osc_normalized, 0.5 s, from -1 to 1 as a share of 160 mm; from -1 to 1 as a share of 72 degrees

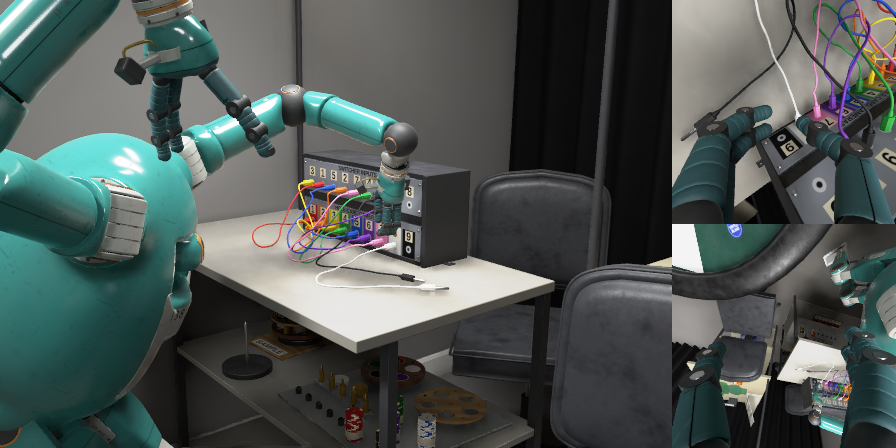R 280 -403 392, 24 25 -94, -83 55 -7, 126, tips 0 -75 146, 12 74 147, -12 74 147. L 525 366 115, -13 46 -88, -26 84 48, 26, tips 0 22 145, 12 -21 147, -12 -21 147. Base. Camera 422 -1218 490, 0 97 -23, 100 0 0

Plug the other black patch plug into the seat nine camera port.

[0.000, 0.000, 0.000, 0.000, 0.000, 0.000, -1.00, 0.000, 0.000, 0.000, 0.000, 0.000, 0.000, 0.000, 0.000, 0.000, 0.237, -0.345, -0.190, -0.302, -0.008, -0.535, 0.59, 0.000, 0.000, 0.000, 0.000, 0.000, 0.000, 0.000, 0.000, 0.000, 0.000, 0.000, 0.000]
